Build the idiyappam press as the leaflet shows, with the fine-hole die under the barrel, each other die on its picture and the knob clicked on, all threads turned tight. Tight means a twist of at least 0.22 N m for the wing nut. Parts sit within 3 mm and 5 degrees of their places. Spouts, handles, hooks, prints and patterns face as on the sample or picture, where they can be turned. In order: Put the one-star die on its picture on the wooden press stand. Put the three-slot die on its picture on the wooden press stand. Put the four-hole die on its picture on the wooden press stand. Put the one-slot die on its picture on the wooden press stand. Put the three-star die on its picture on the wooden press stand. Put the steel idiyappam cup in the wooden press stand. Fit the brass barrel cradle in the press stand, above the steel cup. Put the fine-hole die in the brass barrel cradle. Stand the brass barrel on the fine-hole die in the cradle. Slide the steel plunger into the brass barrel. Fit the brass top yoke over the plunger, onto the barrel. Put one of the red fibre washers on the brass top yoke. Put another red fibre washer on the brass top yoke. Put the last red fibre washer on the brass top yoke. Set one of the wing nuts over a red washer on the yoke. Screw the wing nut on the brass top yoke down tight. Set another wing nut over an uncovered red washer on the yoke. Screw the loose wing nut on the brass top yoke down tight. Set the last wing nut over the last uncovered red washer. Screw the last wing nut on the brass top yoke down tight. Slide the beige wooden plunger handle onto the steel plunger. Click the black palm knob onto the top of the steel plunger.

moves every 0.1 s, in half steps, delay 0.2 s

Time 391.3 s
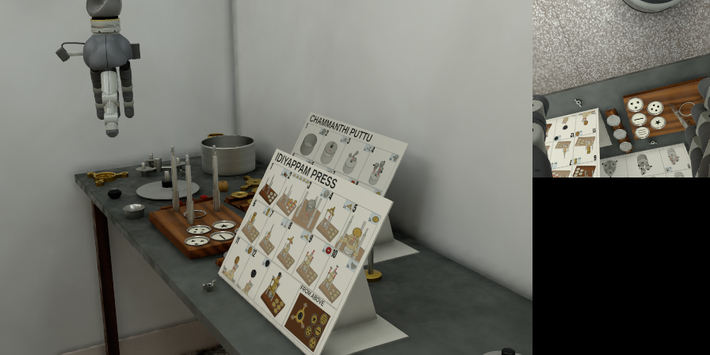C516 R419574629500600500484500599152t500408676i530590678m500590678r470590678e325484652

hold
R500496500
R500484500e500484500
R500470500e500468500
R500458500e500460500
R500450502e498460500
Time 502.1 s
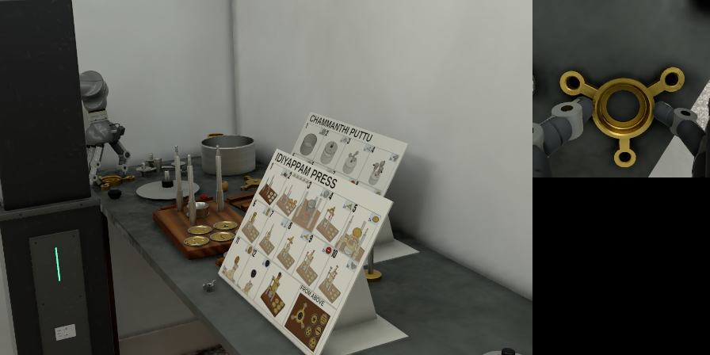C516 R376654797515598488436500423063t500458675i530603673m500545677r470606671e284570753

R501450498500502500500
R507436495500506500500e498462509
R523436483500514500500
R541444464500526500500
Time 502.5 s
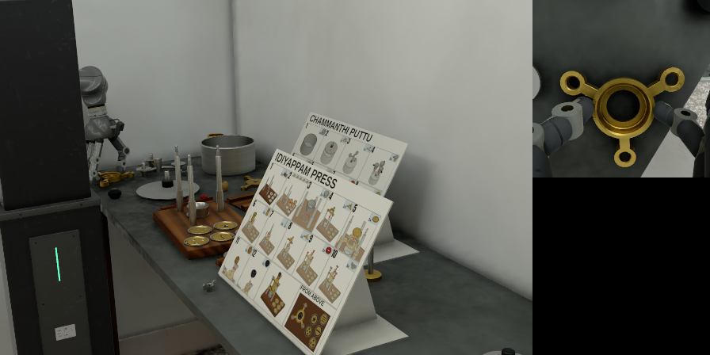C516 R377645796514598488434500425063t500458675i530601674m500545677r470608670e283565754

R564448447500538500500
R578448435499548502500
R585446428499552502500
R586446426500554500500
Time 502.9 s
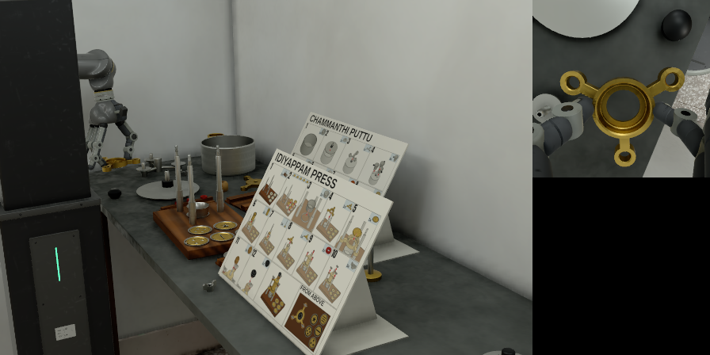C516 R389634785510598484416500445063t500458675i530601674m500545677r470608670e290557762

R586446423498554499500
R584448422498554499500e585478551
R584448422498554499500
R581448420498554499500
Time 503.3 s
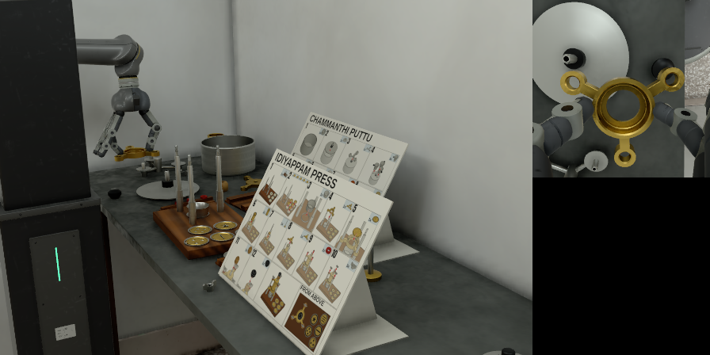C516 R406624771504598482402500478063t500458675i530601674m500545677r470608670e308550774

R578446417500554500500
R575446412500554500500
R571446411498554499500
R566446407497554500500
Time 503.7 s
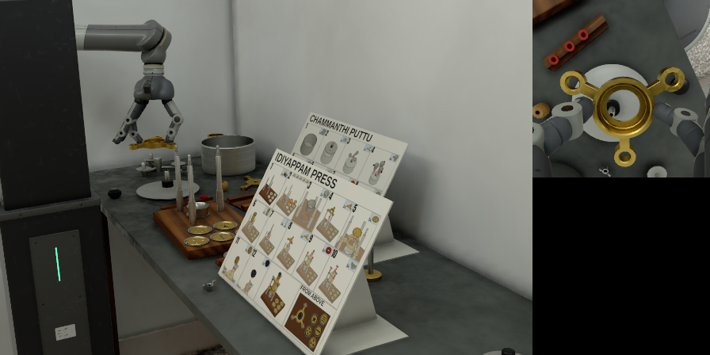C516 R425611750495598482403499525063t500458675i530601674m500545677r470608670e332542782

R562446403497554500500
R557450399500554500500
R552454395498554499500
R549458392498554499500
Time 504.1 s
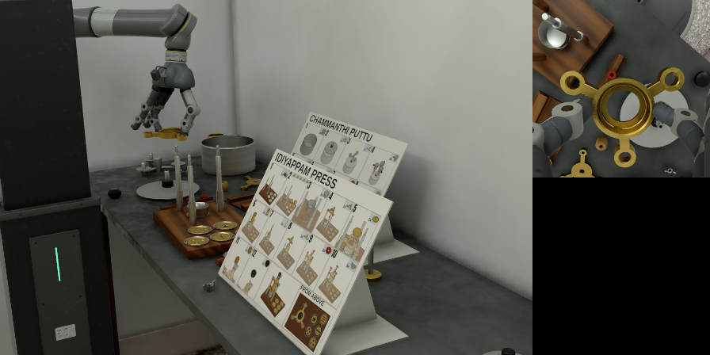C516 R438601731488598485419499559063t500458675i530601674m500545677r470608670e360534783

R547468393498554499500
R543480397498552499500
R534496416500542500500
R525512437500530500500e576534473
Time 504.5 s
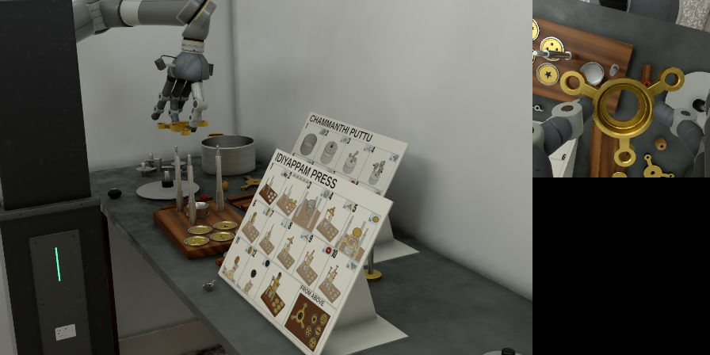C516 R448593708483598491450499587063t500458675i530601674m500545677r470608670e387530777

R514528465498516499500e544560488
R506534487498506499500e517552499
R501520498498502499500
R498504499
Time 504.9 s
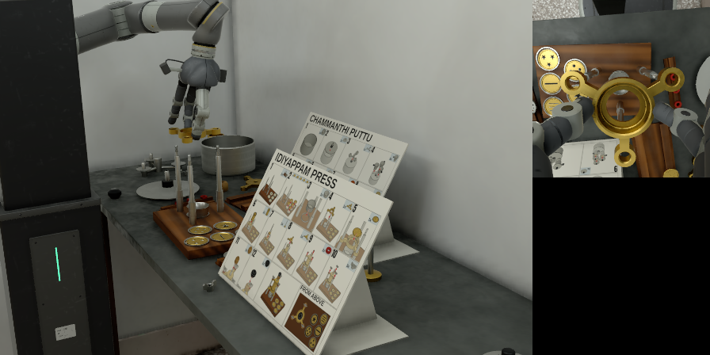C516 R453597696482598495468499595063t500458675i530601674m500545677r470608670e399539772

hold
hold
R503510503500498500500
R503522503
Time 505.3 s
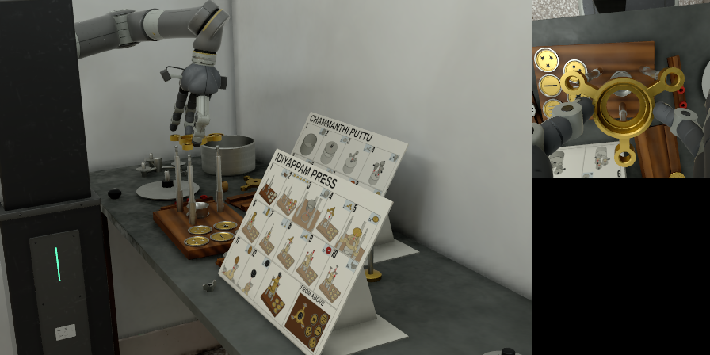C516 R453599696482598494469500595063t500458675i530601674m500545677r470608670e399540773

R502528501500498500500
R500528500
R500528500
R500530500
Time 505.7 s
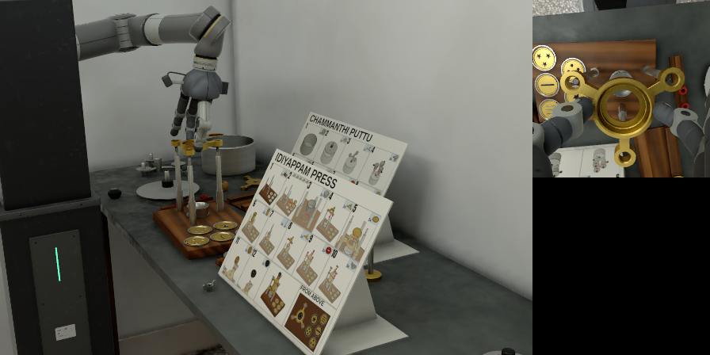C516 R454604696482598494468500595063t500458675i530601674m500545677r470608670e399545773

R500530500
R500530500
R500542500
R500556500
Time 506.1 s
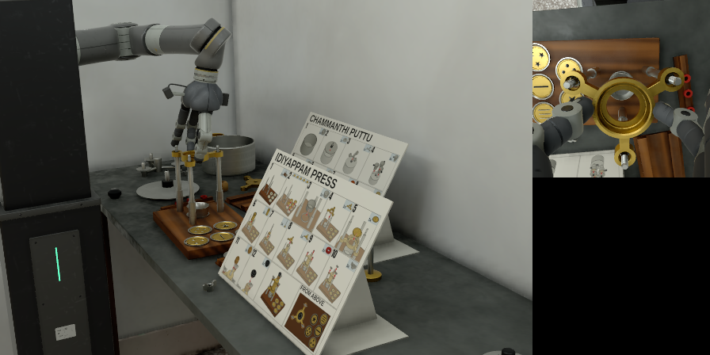C516 R454611696482598494468500595063t500458675i530601674m500545677r470608670e399551773

R500562500
R499560502
R499548502
R500534500
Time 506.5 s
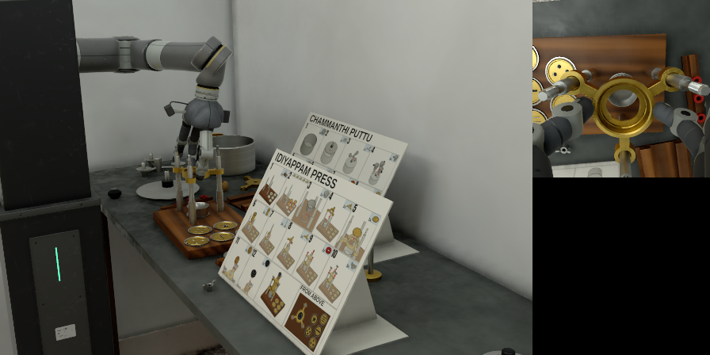C516 R454626696482598494468500595063t500458675i530601674m500545677r470608670e398562772

R500524500
R500518500
R500508500
hold
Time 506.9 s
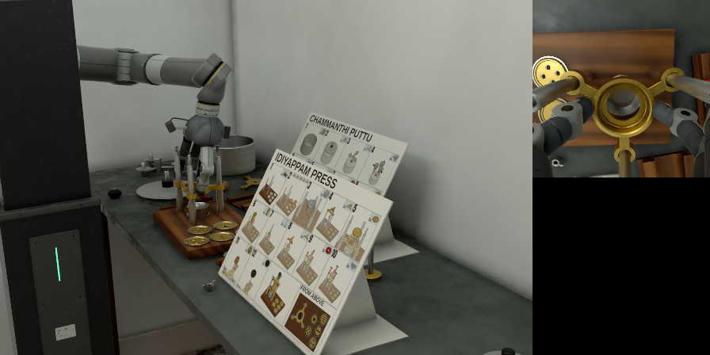C516 R454632696482598494468500595063t500458675i530601674m500545677r470608670e397568771

hold
R500500500t500516497i500505497m500477495
Rt500505499i500502499m500492499
Rt500499500i500501500m500501500
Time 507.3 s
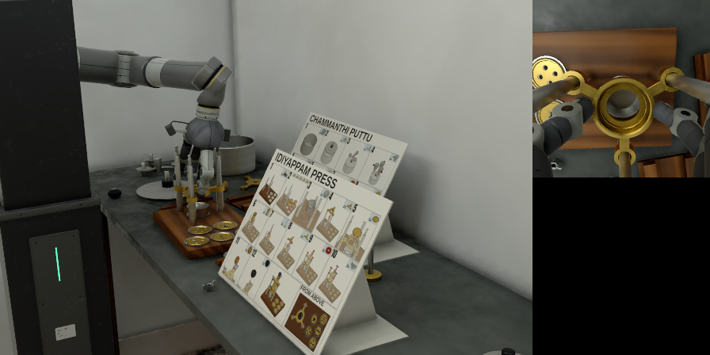C516 R454633696482598494468500595063t500458675i530602674m500545677r470608670e397568771

Rt500498500i500499500m500502500
Rt500497500m500503500
Rt500496500m500504500
Rt500493500i500510494r500508494
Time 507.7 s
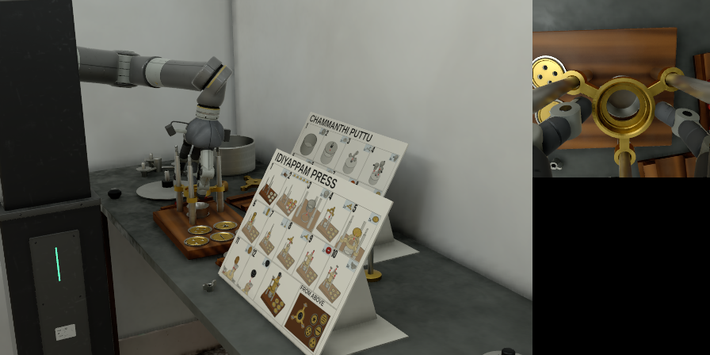C516 R454633696482598494468500595068t500456676i530601674m500547677r470608670e397568771

Ri500516489m500501500r500512491
Rt500496500i500515490m500499500r500512490
Ri500511491r500509493
Ri500510492r500505496
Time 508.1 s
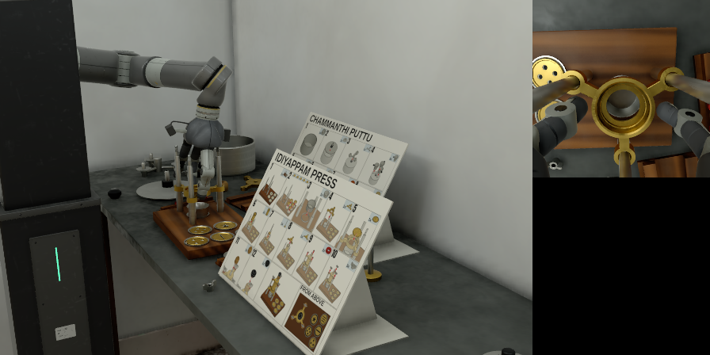C516 R454633696482598494468500595077t500450676i530616664m500550677r470619662e397568771

Ri500505495
Ri500505496r500505496
R500496500i500504496
R500478500
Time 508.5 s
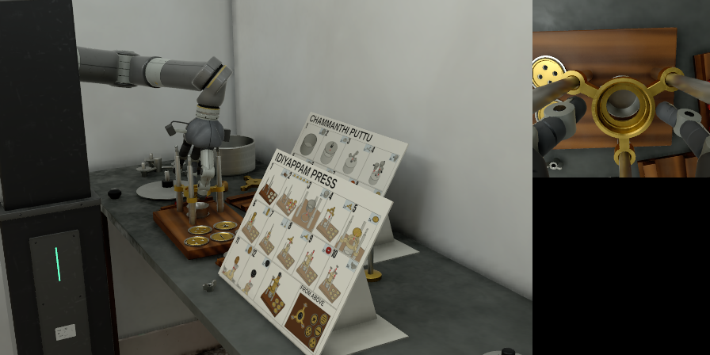C516 R454633696482598494468500595076t500449676i530622659m500549677r470623658e397568771

R500458500
R499448502r500502498
R502450504500496500500
R510466513500484500500
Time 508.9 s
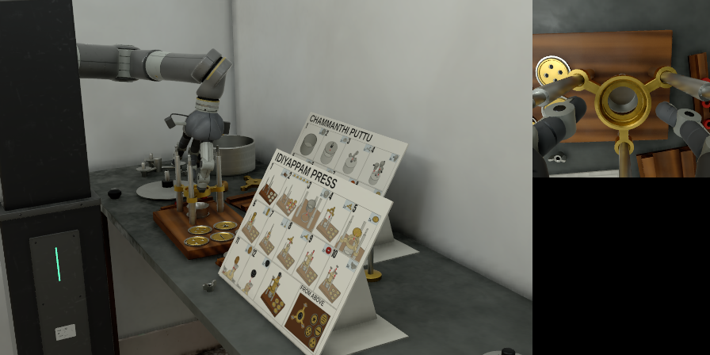C516 R454625697482598494468500595076t500449676i530625657m500549677r470623659e398562772

R516486519500474500500r500503497
R514502517500476500500
R510512513500484500500
R505526507500492500500
